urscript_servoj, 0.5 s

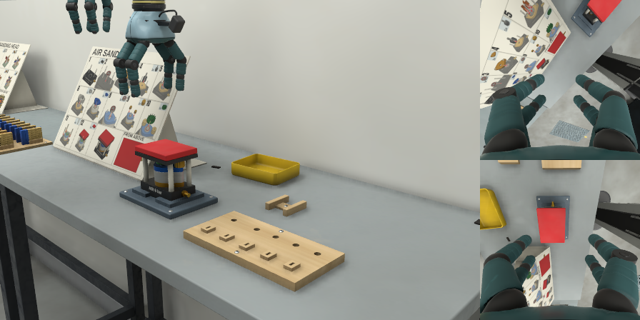R joints 79 30 -95 117 -103 85 88, 353 -47 1113, -1 0 -100, -100 -1 1, 82, tips 18 -49 131, 19 49 131, -19 49 131, -19 -49 131. L joints 93 61 -90 129 -87 91 -74, 373 190 1214, 0 0 -100, -79 -61 0, 44, tips 19 30 131, 19 -30 131, -19 -31 131, -19 30 131. Torso joints 930. Base. Camera -198 -835 1258, 67 68 -29, 71 -70 -1
servoj([1.3759, 0.5273, -1.6587, 2.0505, -1.7957, 1.4852, 1.5301]) # right
rq_move(67) # right
set_thumb([0.018, -0.049, 0.131]) # right
set_index([0.019, 0.049, 0.131]) # right
set_middle([-0.019, 0.049, 0.131]) # right
set_ring([-0.019, -0.049, 0.131]) # right
servoj([1.6292, 1.0578, -1.5719, 2.2446, -1.5197, 1.5911, -1.2989]) # left
rq_move(154) # left
set_thumb([0.019, 0.030, 0.131]) # left
set_index([0.019, -0.030, 0.131]) # left
set_middle([-0.019, -0.031, 0.131]) # left
set_ring([-0.019, 0.030, 0.131]) # left
set_torso([0.930])
set_base([0.000, 0.000, 0.0000])

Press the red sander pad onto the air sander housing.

servoj([1.3829, 0.5140, -1.6438, 2.1991, -1.7822, 1.5339, 1.6840]) # right
set_thumb([0.018, -0.050, 0.132]) # right
servoj([1.6290, 1.0565, -1.5722, 2.2432, -1.5203, 1.5911, -1.2992]) # left
rq_move(155) # left
set_base([0.000, 0.000, -0.0001])
